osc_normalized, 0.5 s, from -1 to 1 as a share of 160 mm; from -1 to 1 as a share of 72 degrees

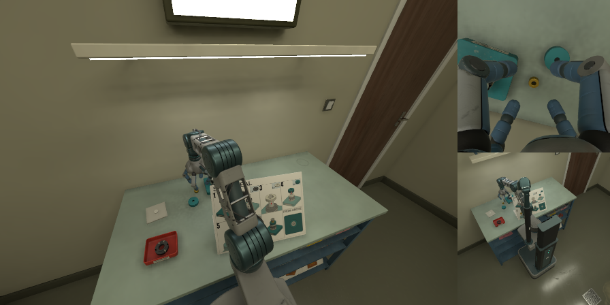R 650 99 128, 1 0 -100, 42 91 0, 70, tips 0 -45 157, 44 0 157, 0 45 157, -45 0 157. Base. Camera 24 135 727, 79 -26 -56, -32 -95 0

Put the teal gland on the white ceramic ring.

[-0.154, 0.248, -0.416, 0.000, 0.000, 0.000, 0.13, 0.000, 0.000, 0.000, 0.000, 0.000, 0.000, 0.000, 0.000, 0.000, 0.000, 0.000, 0.000, 0.000, 0.000, 0.000]
